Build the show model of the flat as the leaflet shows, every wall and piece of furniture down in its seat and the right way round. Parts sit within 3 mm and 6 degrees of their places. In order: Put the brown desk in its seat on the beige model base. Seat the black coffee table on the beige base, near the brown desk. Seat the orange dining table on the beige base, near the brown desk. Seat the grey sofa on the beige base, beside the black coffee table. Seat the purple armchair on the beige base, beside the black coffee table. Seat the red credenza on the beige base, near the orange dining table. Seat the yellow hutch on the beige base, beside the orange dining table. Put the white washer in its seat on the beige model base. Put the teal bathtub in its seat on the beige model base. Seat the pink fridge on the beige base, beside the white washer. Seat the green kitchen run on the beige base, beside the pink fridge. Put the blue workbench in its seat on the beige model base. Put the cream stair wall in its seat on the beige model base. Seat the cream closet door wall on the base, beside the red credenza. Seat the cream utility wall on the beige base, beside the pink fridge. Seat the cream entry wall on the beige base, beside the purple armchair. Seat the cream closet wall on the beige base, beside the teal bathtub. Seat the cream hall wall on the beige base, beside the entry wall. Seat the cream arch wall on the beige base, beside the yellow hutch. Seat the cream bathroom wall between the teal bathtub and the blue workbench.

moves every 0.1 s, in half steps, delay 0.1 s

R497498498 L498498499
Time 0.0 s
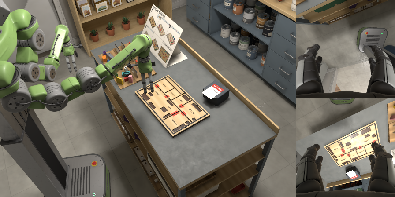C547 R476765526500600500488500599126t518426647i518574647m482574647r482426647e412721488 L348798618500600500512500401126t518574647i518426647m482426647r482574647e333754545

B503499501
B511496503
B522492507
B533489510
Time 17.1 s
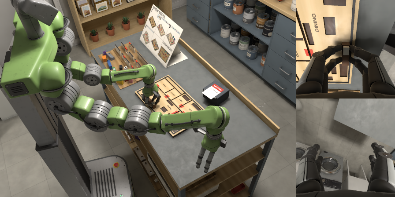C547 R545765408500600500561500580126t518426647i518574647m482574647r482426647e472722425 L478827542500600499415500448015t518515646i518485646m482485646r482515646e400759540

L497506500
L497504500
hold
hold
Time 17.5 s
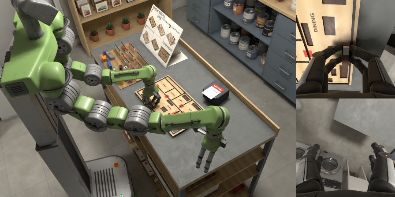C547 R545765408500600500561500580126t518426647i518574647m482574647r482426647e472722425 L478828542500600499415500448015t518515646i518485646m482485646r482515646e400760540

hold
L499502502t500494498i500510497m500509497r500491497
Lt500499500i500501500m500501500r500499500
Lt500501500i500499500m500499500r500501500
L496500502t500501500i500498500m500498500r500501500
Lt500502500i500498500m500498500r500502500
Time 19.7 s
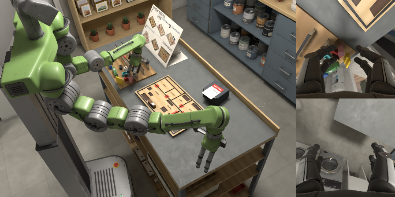C547 R545765408500600500561500580126t518426647i518574647m482574647r482426647e472722425 L446814601472596494473486405049t518533647i518468647m482468646r482532646e401749558

L438496619513462519500
L441498613514466518500
L443500607514468518500
L452504591512474516500
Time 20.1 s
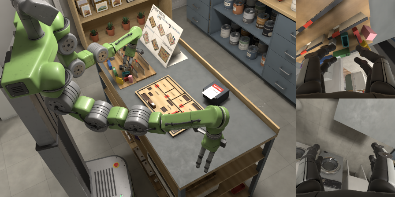C547 R545765408500600500561500580126t518426647i518574647m482574647r482426647e472722425 L434814626461592492501491400049t518533647i518468647m482468646r482532646e406746572

L460506576512480513500
L471508554511486509500
L480510538508490507500
L490510520
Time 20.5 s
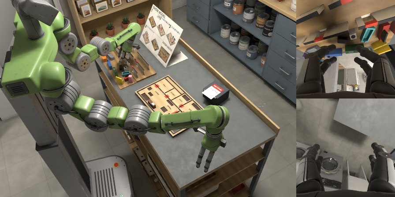C547 R545765408500600500560500580126t518426647i518574647m482574647r482426647e472722425 L426815640455589491516498401049t518533647i518468647m482468646r482532646e409744584

L495506509
hold
L498500499
hold
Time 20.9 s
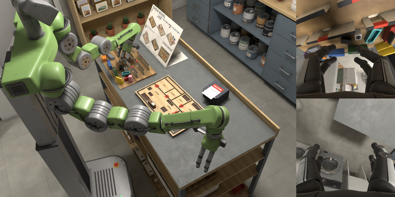C547 R544765408500600500561500580126t518426647i518574647m482574647r482426647e472722425 L425817642454588492517500402049t518533647i518468647m482468646r482532646e409744586

hold
hold
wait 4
Re503496500 L498498496e503506500
Le503506500
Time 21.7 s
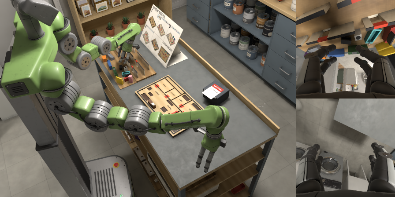C547 R544765408500600500561500580126t518426647i518574647m482574647r482426647e472722425 L425817642454588492517500401049t518533647i518468647m482468646r482532646e409744586

hold
hold
hold
L493506499e503492503
Re502494501 L487514497e499500502
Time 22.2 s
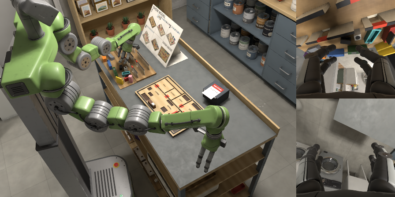C547 R544765408500600500560500580126t518426647i518574647m482574647r482426647e472722425 L425817642454588492517500401049t518533647i518468647m482468646r482532646e409745586

Re502494501 L478526494e493514496
L473538492
L474542493
L477538496
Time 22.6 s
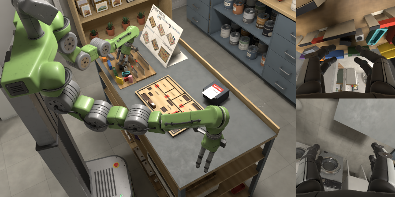C547 R544765408500600500561500580126t518426647i518574647m482574647r482426647e471721425 L422822641454588492517500401049t518533647i518468647m482468646r482532646e407748585

L483532495
L491522498
L497512497
L498504499
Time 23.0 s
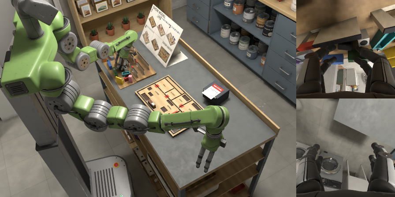C547 R544765408500600500561500580126t518426647i518574647m482574647r482426647e471721425 L418829640454588492517500401049t518533647i518468647m482468646r482532646e406751584

L498502499
hold
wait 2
Lt500492500i500508500m500503500r500497500
hold
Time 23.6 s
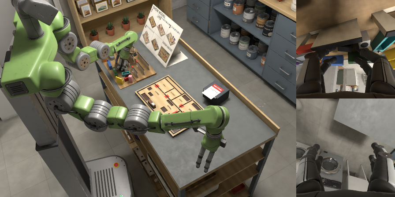C547 R544765408500600500561500580126t518426647i518574647m482574647r482426647e471721425 L418830640454588492517500401049t518533647i518468647m482468646r482532646e406751584

hold
hold
Lt500497500i500504499
Lt500496500i500506499
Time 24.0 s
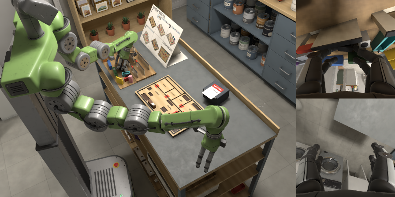C547 R544765408500600500561500580126t518426647i518574647m482574647r482426647e471721425 L418830640454588492517500401036t518526647i518474647m482470646r482530646e406751584

Lt500495499i500507498
Li500508498
Lt500495498i500509498
Lt500494498i500510498
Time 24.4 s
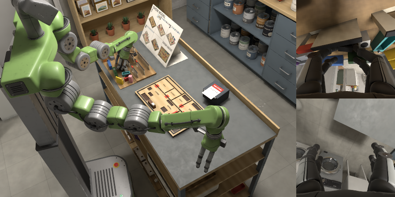C547 R544765408500600500561500580126t518426647i518574647m482574647r482426647e471721425 L418830640454588492517500401035t518525647i518474647m482470646r482530646e406751584

hold
hold
L498486499
L500470497500502500500
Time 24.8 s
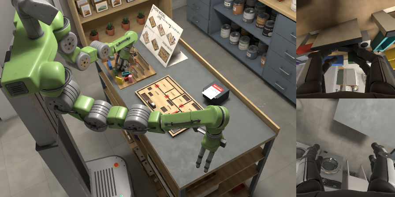C547 R544765408500600500561500580126t518426647i518574647m482574647r482426647e471721425 L418830640454588492517500401034t518525647i518475647m482470646r482530646e406751584

L509446492500508500500
L522430484500520500500
L541428472500538500500
L563438459499556502500
